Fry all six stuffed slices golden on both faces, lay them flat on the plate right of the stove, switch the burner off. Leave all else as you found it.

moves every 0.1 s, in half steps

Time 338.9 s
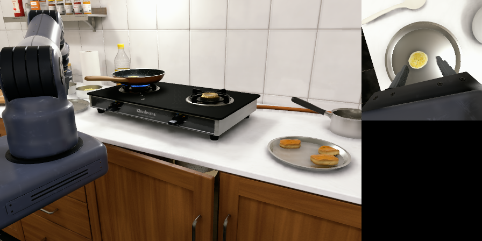C519 R355584571474594521547493588074e397503481

R480510496490530510500
R490502497495514504500
hold
hold
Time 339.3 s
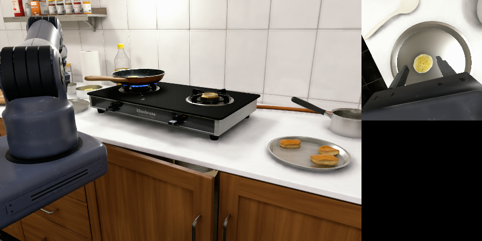C519 R352586571473594520560500580074e395506482

hold
R502504496
R500512496
R499524497
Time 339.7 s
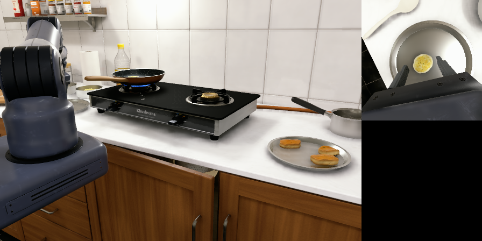C519 R352587571473594520559500580074e395507482

R499532497
R501534498
R501530498
R502524496
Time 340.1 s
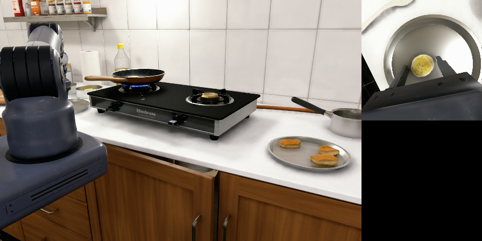C519 R352595571473594520559500580074e395512483

R502514496
R501504498
hold
hold
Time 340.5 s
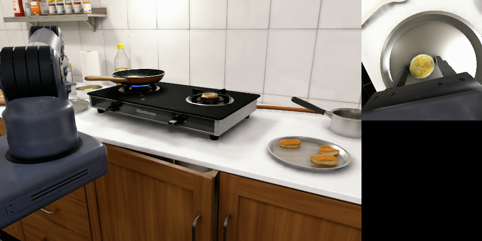C519 R352597571473594520559500580074e395513483

R501500498500500500471
hold
hold
R502498496502500501500
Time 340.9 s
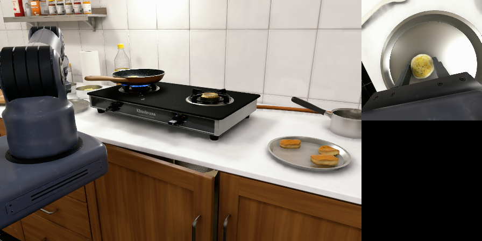C519 R352597571473594520559500581051e395513483

hold
R501500498
hold
hold
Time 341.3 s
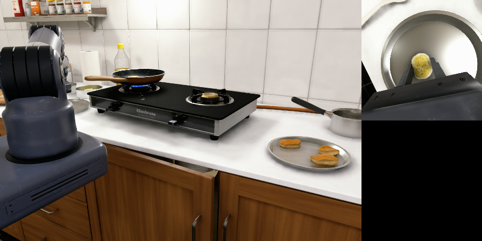C519 R352597571472594520559500581046e395513483

R501494498
R501488498
R501474498
R504462497
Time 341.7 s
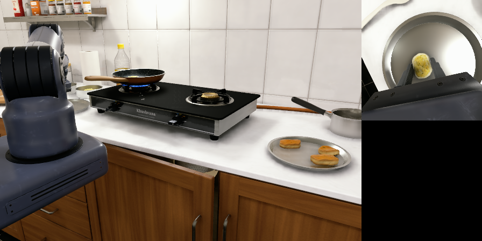C519 R352594571472594520559500581045e395511483

R517450498500502500500
R535442498500504500500
R555436500500508500500
R572432502500510500500
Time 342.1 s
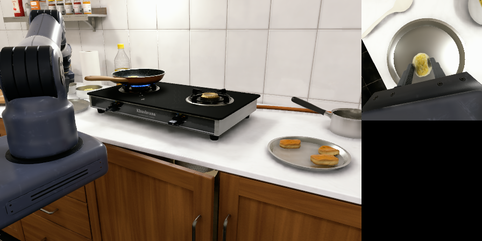C519 R359582571473594522562500578045e399499481

R588434504500512500500
R599434505500514500500
R604434505500514500500
R602436504498514499496
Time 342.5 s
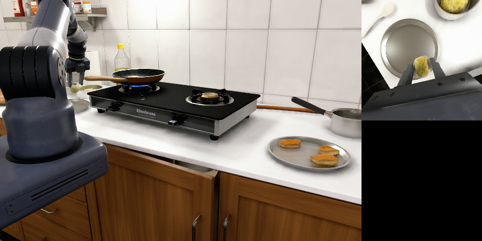C519 R380568573475594524570500572045e410486479

R604434505500514500500
R602436504500514500500
R602440504500514500500
R606444505501514498500
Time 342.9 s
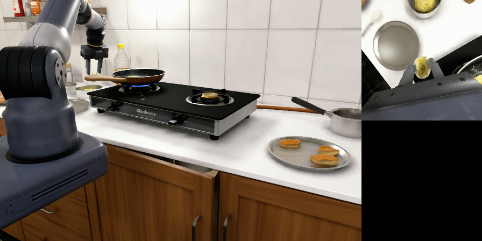C519 R403555575478594526577500564041e421479476

R608456506501514498500
R613468506500516500500
R616482508500516500500
R619492507500516500500
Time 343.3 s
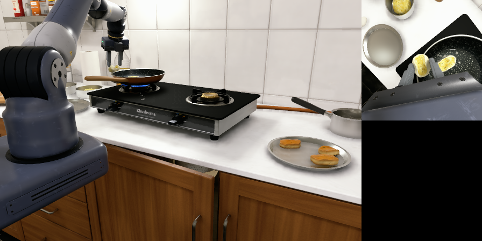C519 R427548577481594529584500554041e432478475

R619500507500516500500
R616504508500516500500
R604506505500514500500
R587506503501512498500
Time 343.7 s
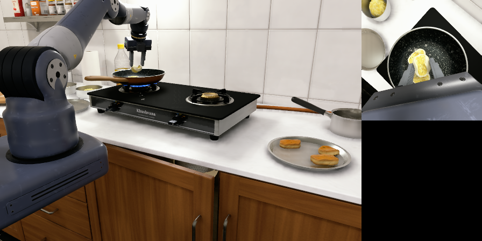C519 R453549579484594531590501544041e443486478

R560504502501508498500
R538502502500506500500
R519500499
hold
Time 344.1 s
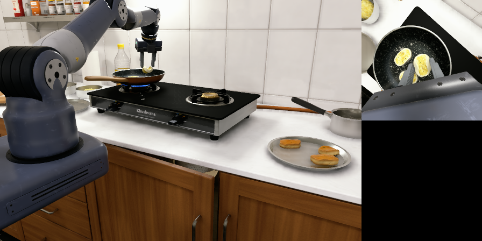C519 R462550580486594531592500540041e448491479

hold
hold
hold
hold
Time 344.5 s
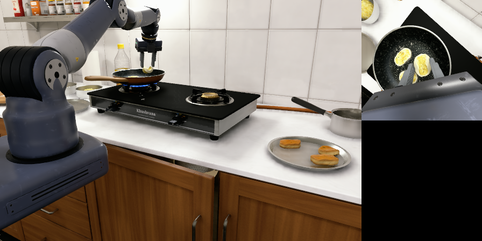C519 R462550580486594531592500540041e448491479

hold
hold
R499498497
hold
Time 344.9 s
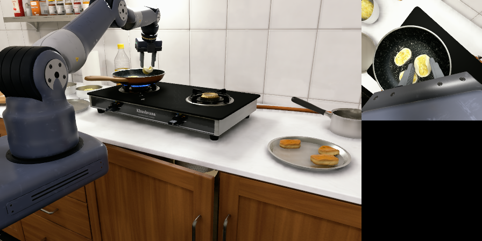C519 R462550580486594531592500540041e447491479

hold
R500498496
hold
hold
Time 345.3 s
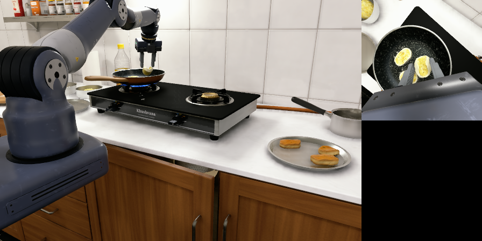C519 R462550579486594531592500540041e447491479

hold
R501506498
R500518496
R500532496
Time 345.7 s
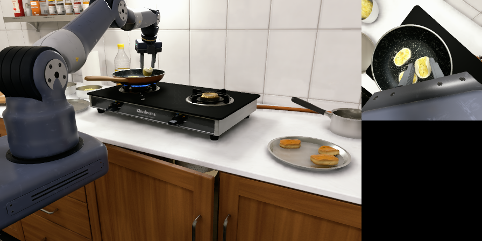C519 R462552579486594531592500540041e447491479

R500540496
R499544497
R499540497
R499528497
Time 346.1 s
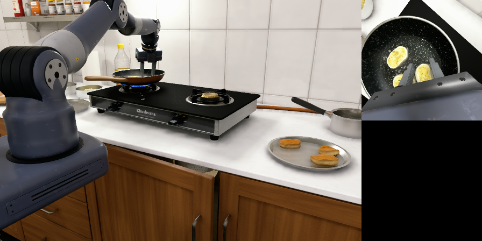C519 R461562579486594531592500540041e447493479

R499516497501500498519
hold
R502500496500500500500
R502498496
